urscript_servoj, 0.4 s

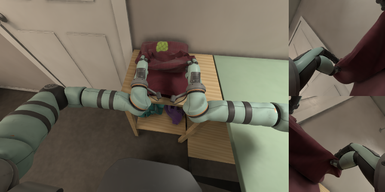R joints 68 51 -81 119 -7 -104 136, 574 -105 121, 89 4 -45, 44 2 90, 0, tips 18 34 104, 19 48 106, 4 44 105. L joints 64 40 -75 115 -3 -115 131, 573 84 119, 89 9 -45, -45 -5 -89, 1, tips 6 -33 103, 17 -43 105, 8 -49 107. Torso joints 175. Base. Camera 181 12 476, 52 11 -85, 15 -99 -3
servoj([1.1904, 0.8841, -1.4162, 2.0856, -0.1280, -1.8149, 2.3695]) # right
rq_move(255) # right
set_thumb([0.018, 0.034, 0.104]) # right
set_index([0.019, 0.048, 0.106]) # right
set_middle([0.004, 0.044, 0.105]) # right
servoj([1.1181, 0.6974, -1.3004, 2.0093, -0.0542, -2.0101, 2.2935]) # left
rq_move(253) # left
set_thumb([0.006, -0.033, 0.103]) # left
set_index([0.017, -0.043, 0.105]) # left
set_middle([0.008, -0.049, 0.107]) # left
set_torso([0.175])
set_base([0.000, 0.000, 0.0000])

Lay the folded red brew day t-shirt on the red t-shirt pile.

servoj([1.1434, 0.8618, -1.4523, 2.0841, -0.2044, -1.8747, 2.4179]) # right
set_thumb([0.017, 0.062, 0.088]) # right
set_index([0.015, 0.023, 0.094]) # right
set_middle([0.004, 0.035, 0.100]) # right
servoj([1.0715, 0.6895, -1.3418, 2.0143, -0.1463, -2.0406, 2.3288]) # left
rq_move(255) # left
set_thumb([0.016, -0.062, 0.088]) # left
set_index([0.016, -0.024, 0.094]) # left
set_middle([0.004, -0.034, 0.099]) # left
set_torso([0.176])
